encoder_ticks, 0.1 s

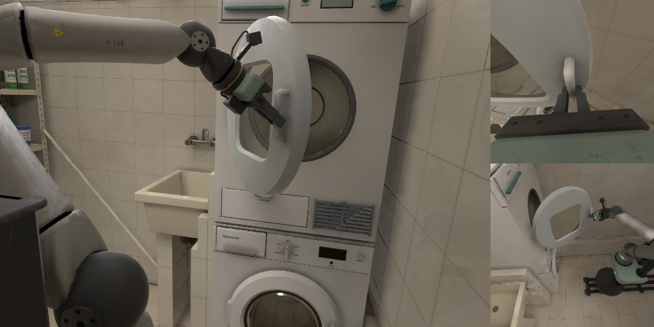R joints 82 -42 36 122 22 40 2, 371 -183 1298, 49 -64 -59, -80 -60 0, 14. Torso joints 521. Base. Camera -274 -251 1346, 96 19 -22, 21 -98 4
2978,1571,2458,3440,2300,2498,2066,14,521,0,0,2048

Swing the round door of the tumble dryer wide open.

2977,1463,2451,3452,2305,2593,2115,0,522,0,0,2048
